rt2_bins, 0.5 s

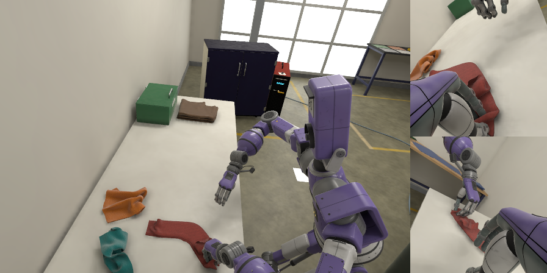R 401 -120 83, 15 31 -94, 40 85 34, 36, tips 15 21 124, 21 72 125, 4 72 125, -13 72 122. L 435 136 16, 0 -1 -100, -56 83 -1, 10, tips 15 -34 124, 21 -58 125, 4 -59 125, -12 -57 122. Base. Camera 531 742 991, -1 -84 -54, -99 -5 9

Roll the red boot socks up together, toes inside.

0 128 128 128 128 128 128 158 128 128 128 128 128 128 128 128 128 128 128 128 130 125 128 128 128 128 255 128 122 128 128 134 127 128 134 128 128 135 128 128 128 128
